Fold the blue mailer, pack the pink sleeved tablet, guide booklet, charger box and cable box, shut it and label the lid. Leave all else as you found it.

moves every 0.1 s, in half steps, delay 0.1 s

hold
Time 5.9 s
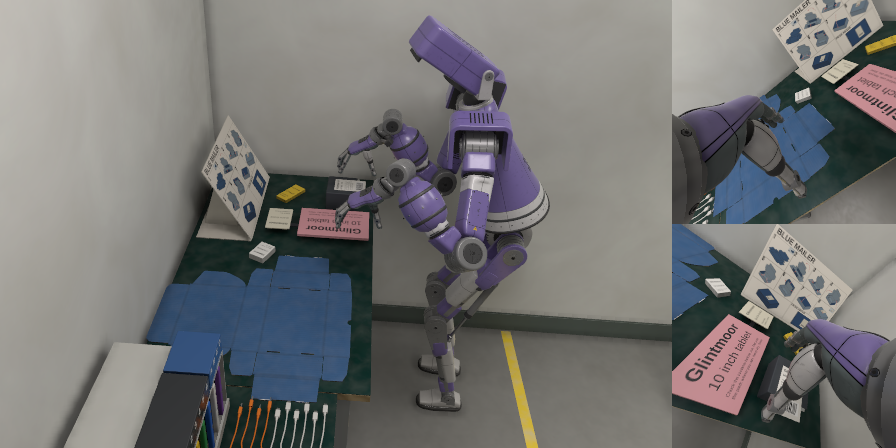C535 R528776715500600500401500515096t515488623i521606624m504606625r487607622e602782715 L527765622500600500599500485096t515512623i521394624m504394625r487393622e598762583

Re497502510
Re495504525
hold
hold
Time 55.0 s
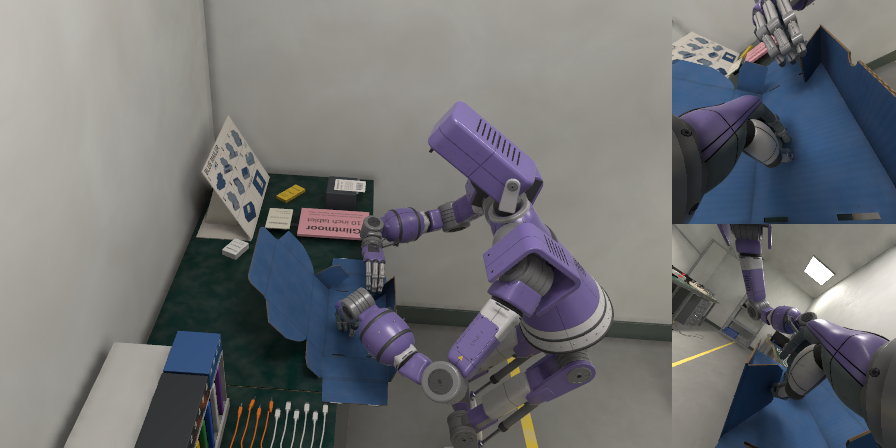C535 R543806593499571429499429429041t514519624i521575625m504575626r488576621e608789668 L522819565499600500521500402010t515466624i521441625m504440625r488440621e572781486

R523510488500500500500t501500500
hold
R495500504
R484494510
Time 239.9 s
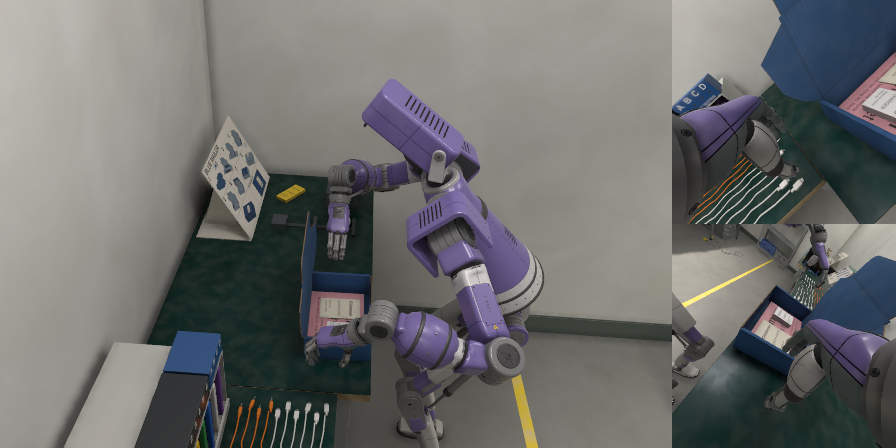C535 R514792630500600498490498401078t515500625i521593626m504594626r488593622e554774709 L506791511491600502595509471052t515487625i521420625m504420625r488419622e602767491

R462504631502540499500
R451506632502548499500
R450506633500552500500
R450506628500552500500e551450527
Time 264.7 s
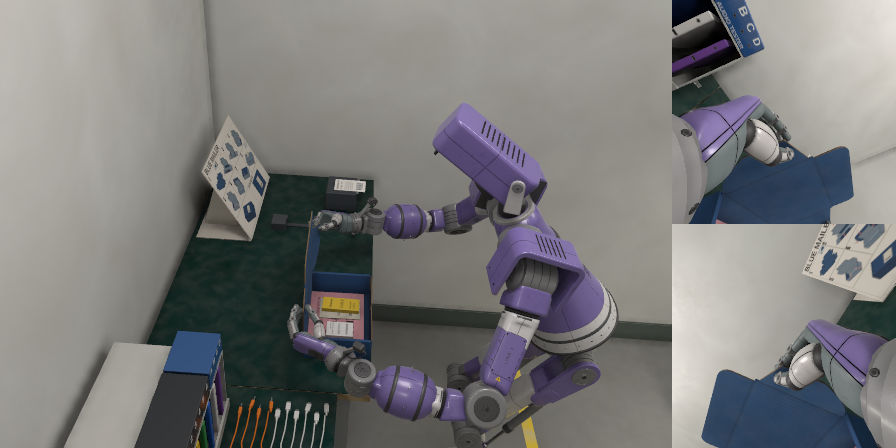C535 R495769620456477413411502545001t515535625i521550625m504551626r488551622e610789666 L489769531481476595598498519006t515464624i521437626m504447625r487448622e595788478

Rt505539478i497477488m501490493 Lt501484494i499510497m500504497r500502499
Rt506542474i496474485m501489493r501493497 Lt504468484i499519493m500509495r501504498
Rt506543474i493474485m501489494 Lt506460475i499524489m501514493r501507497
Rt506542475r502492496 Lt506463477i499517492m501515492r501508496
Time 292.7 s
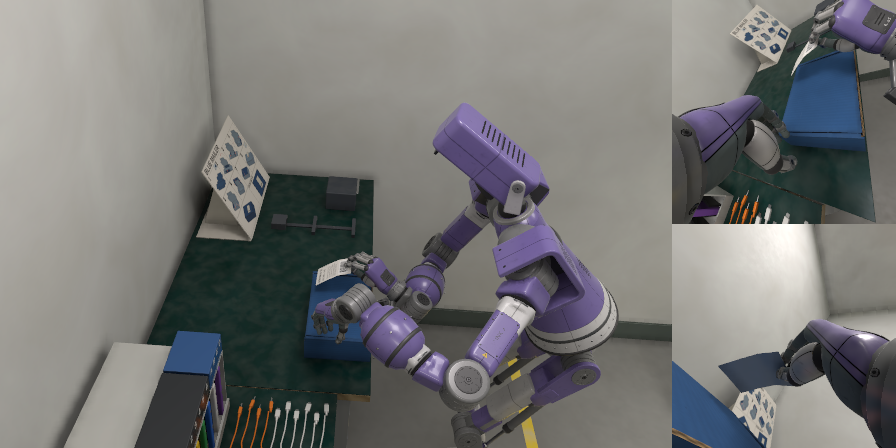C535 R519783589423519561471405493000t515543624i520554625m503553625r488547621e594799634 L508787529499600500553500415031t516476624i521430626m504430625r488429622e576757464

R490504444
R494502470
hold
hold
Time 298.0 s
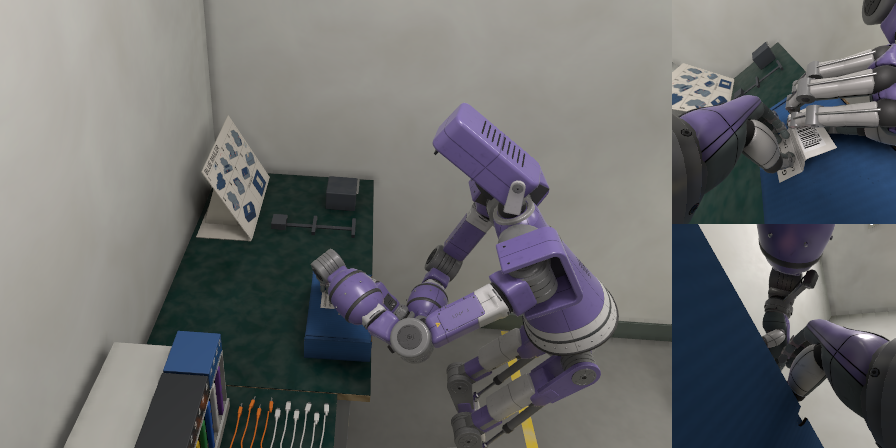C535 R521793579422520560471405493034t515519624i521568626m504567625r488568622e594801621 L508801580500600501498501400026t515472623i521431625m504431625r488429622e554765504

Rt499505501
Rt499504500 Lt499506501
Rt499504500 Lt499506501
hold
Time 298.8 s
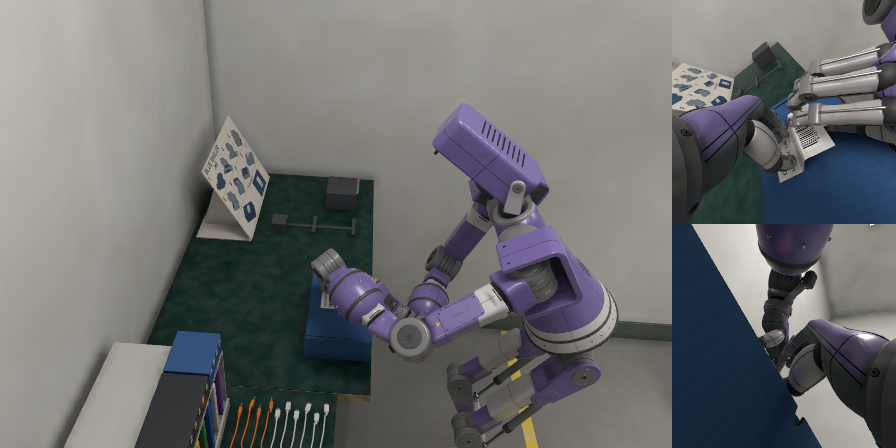C535 R522793579422520560471405493026t514526625i521568626m504567625r488568622e595801621 L508800581499600501498501400031t515476624i521430626m505430625r488429622e554765504

R546490512e535512516
R549484541e547514539 Li500500499m499499500
R547480571e559512565
R545478590e565504582
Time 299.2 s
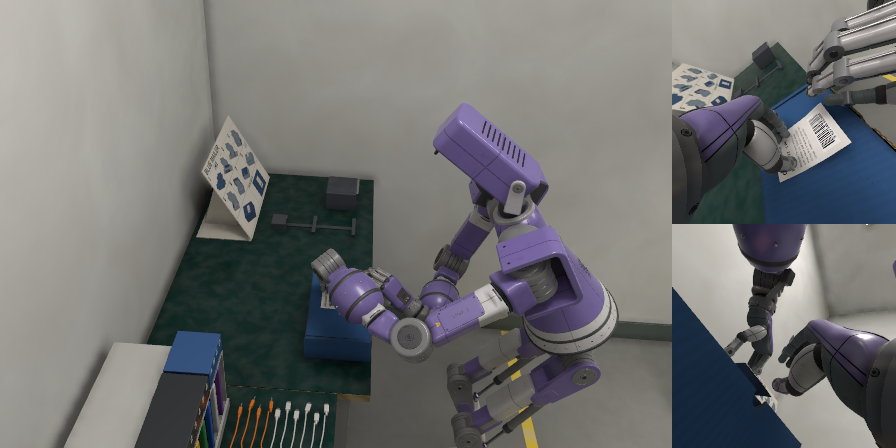C535 R532790584422520560470405493026t514526625i521568626m504567625r488568622e602803626 L508800580500600501498501400032t515477625i521430625m504429625r488429622e554765504

R546476601t501500500e558492592 L501508497
R547478602e545480599 L511508496t500503500
R544478601e542470600 L523508494m500501500
R538480589e537464587 L539508496t502502500m500501500
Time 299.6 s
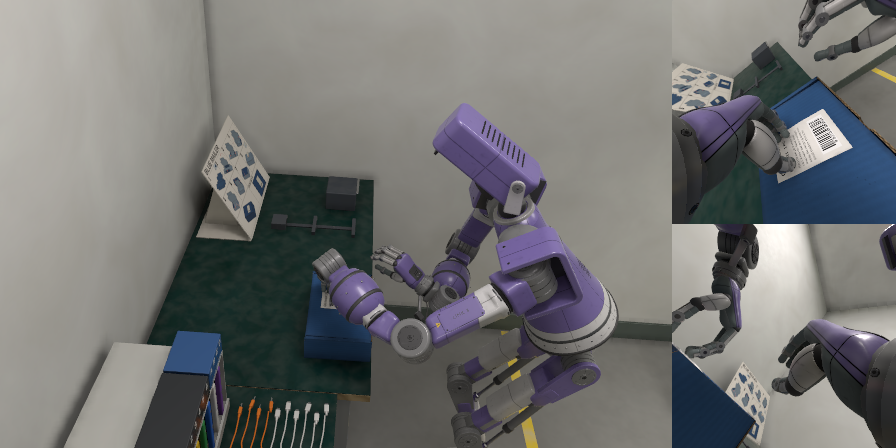C535 R542786605422520559470405493026t515526625i521568626m504567625r488568622e614802646 L509800580499600500498500400033t513478624i521430625m504429625r488429622e554765503

R532482571e530464570 L547506495
R523488549 L553506495t503499500
R515494531 L553506495499500498500
R507498515 L548504492t503499501
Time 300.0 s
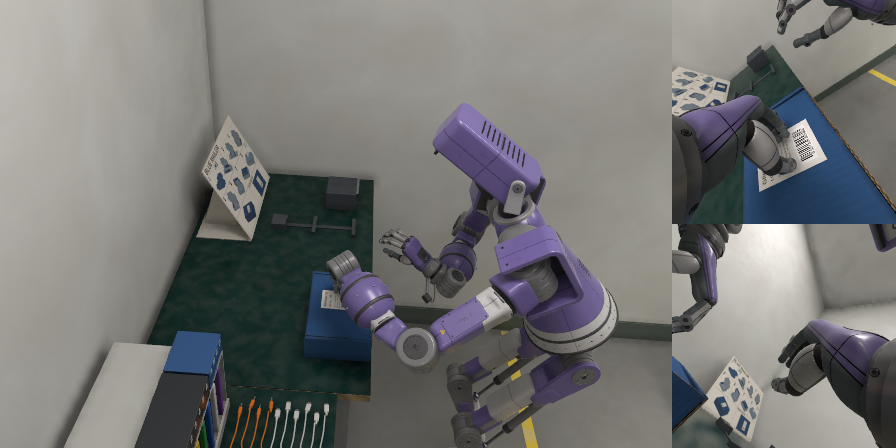C535 R548782618422520559471405493026t515526625i521568626m504567625r488568622e620795661 L519801580499600500498500400034t514479624i521430625m504430625r488429622e557768498

L540504489497500499500t502498501
L525502481495500497500
L508502472491500499500t502499500
L484502476t501499500
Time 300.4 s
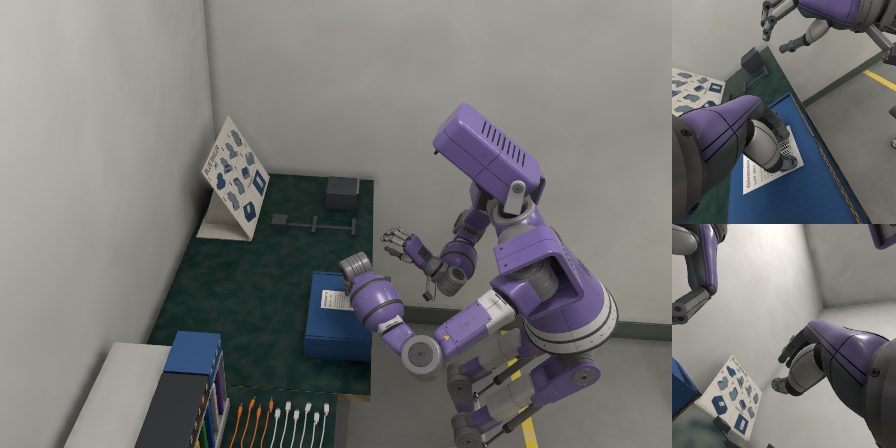C535 R548782620422520560471405493026t515526625i521568626m504567625r488568622e621794663 L525801577500600498498498400032t516477625i521430625m504430625r488429622e560769494

L466502488496500499500t499499499
R498500501 L454502496
L449502500m500499501
L445502499i499500501
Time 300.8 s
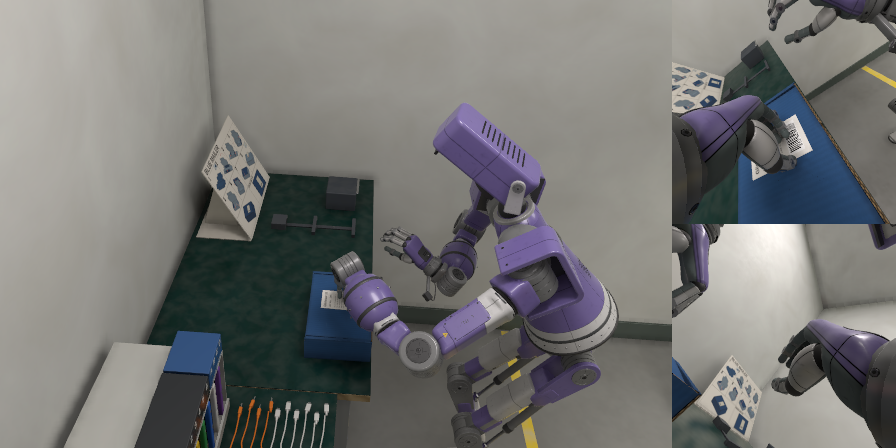C535 R548782620422520560471405493026t515526625i521568626m504567625r488568622e621794663 L520801575500600495498495400030t516476624i521430625m504431625r488429622e558767495

L448504501m500498501
L456504500m500497501
L466504501i500499500
Li500498500
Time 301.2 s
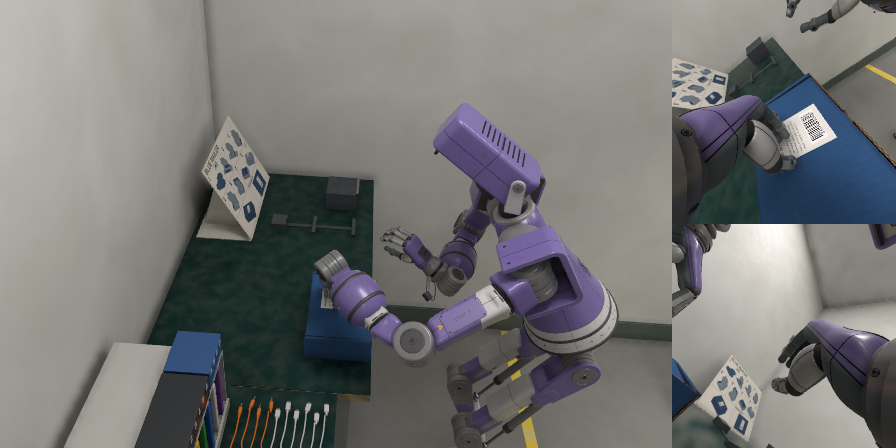C535 R548782620422520560471405493026t515526625i521568626m504567625r488568622e621794663 L509800575500600496498496400030t515476624i521432625m504431625r488429622e555765500

L491506499
hold
Li500498500m500497501
Li500498501
Li500497501
hold
R498502501
Lm499498501
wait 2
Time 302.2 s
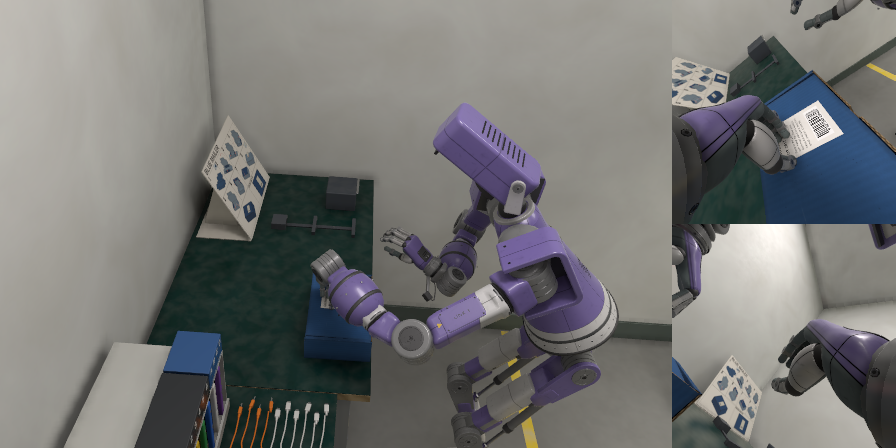C535 R548782620422520560471405493026t515526625i521568626m504567625r488568622e621794663 L508800575500600496498496400030t515476624i521431625m504430625r488429622e554764501

Rt500495500i500505500m500505500r500505500 L499494496t500506500i499490500m500492501r500494500
Rt500489500i500510500m500511500r500511500 L501480489t500512500i499483500m500484501r500489500
Rt500484500i500515500m500515500r500516500 L506458475500496500500t500516500i500481499m500481500r500485500e499478471
Rt500483500i500517500m500517500r500517500 L515444455503492501500t500516500r500485500
Rt500486500i500513500m500513500r500513500 L527448422504482501500i501494500m500494499
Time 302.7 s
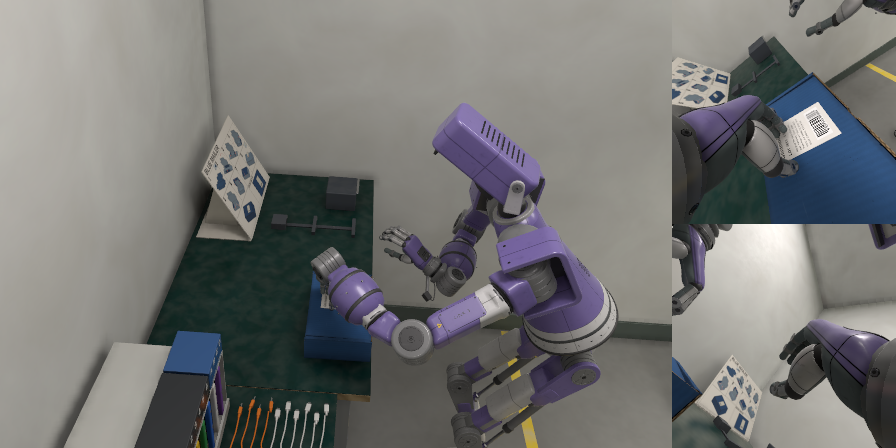C535 R548782620422520560471405493046t515516625i521578626m504578625r488578622e621794663 L508796573500600495499495400056t515486624i520415625m504415626r488419622e554762499

L536464393506474500500
L541472381509470501500
L542474379509468501500i500501500
L542474380509470501500
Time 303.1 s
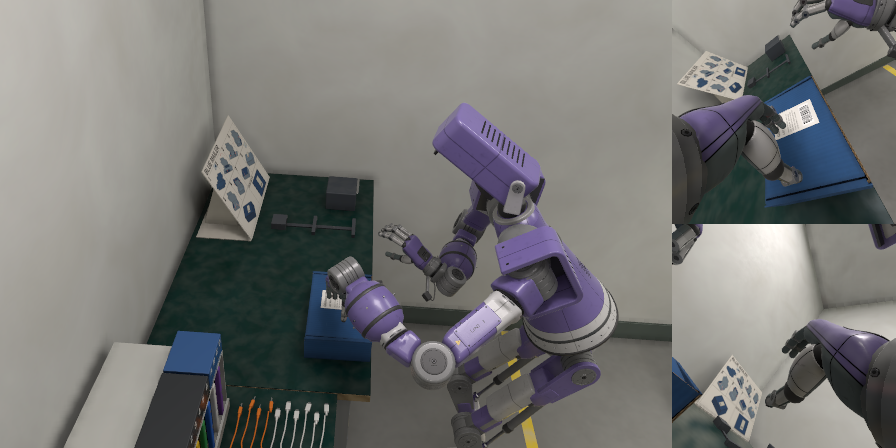C535 R548782620422520560471405493073t515503625i521590626m504590625r488591622e621794663 L515787553498600500516500401073t515497624i521409625m504409625r488409622e565761478

L541474383508470499500
L538476393508472499500
L532480411506478500500e587444433
L521486436504484501500
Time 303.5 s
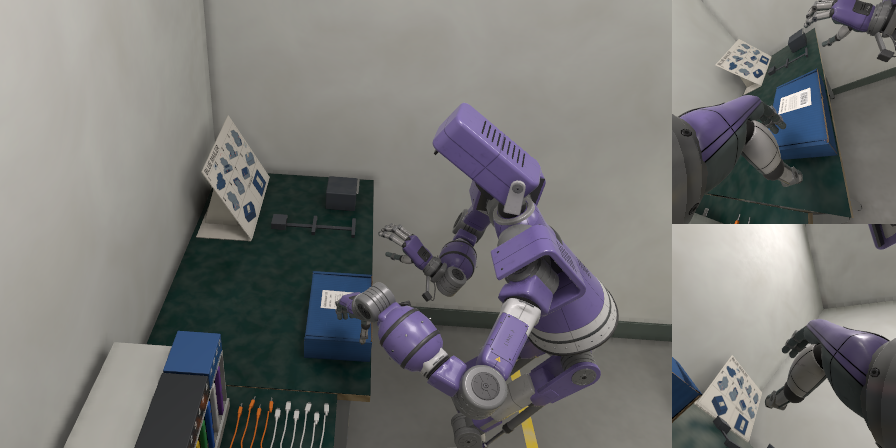C535 R548782620422519560471405493073t515502625i521590626m504591625r488591622e621794663 L523782531497600505535506407073t515497624i521410625m504409625r488409622e586754457

L512490460502490499500
L506496481502496499500
hold
hold
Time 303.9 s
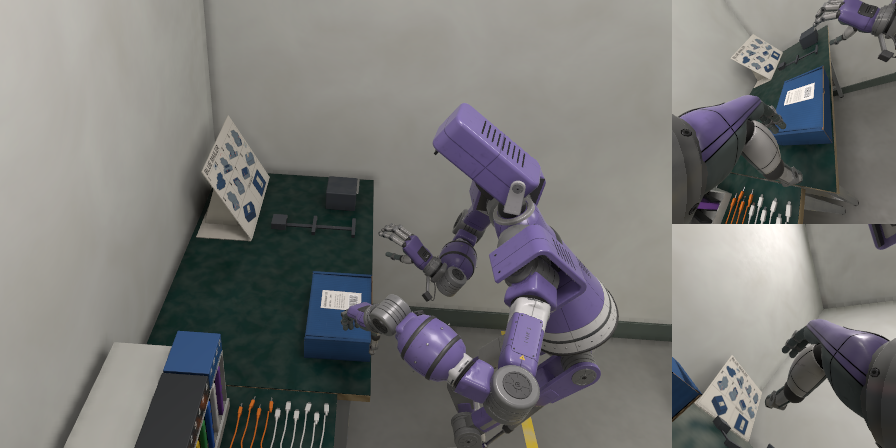C535 R548782620422520560471405493073t515502625i521590626m504591625r488591622e621794663 L527779519496600508545509411073t515497624i521410625m504409625r488409622e596746450

hold
hold
hold
hold
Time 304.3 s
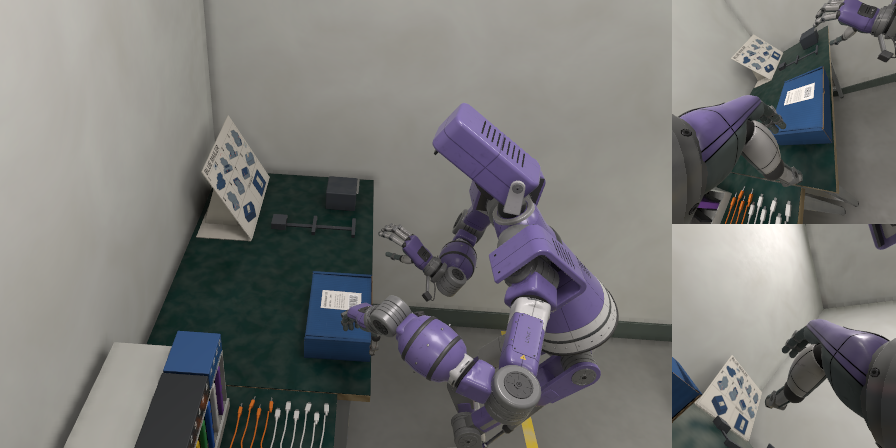C535 R548782620422520560471405493073t515502625i521590626m504591625r488591622e621794663 L527779519496600508545509411073t515497624i521410625m504409625r488409622e596746450

hold
hold
hold
hold
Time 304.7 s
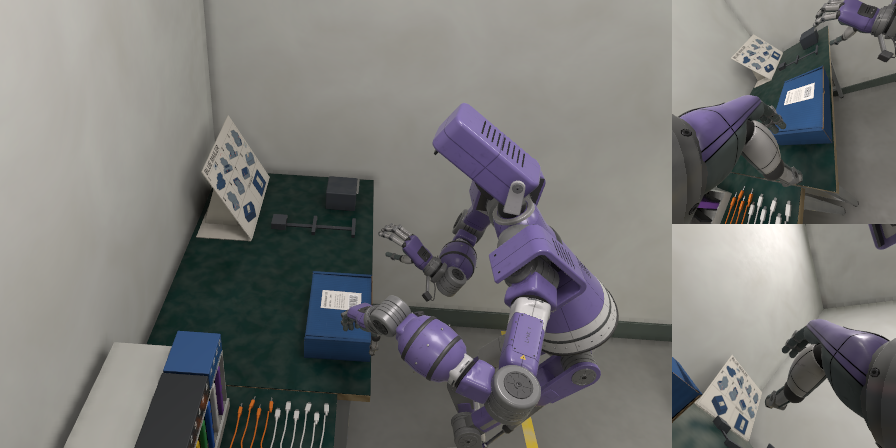C535 R548782620422520560471405493073t515502625i521590626m504591625r488591622e621794663 L527779519496600508545509411073t515497624i521410625m504409625r488409622e596746450

done
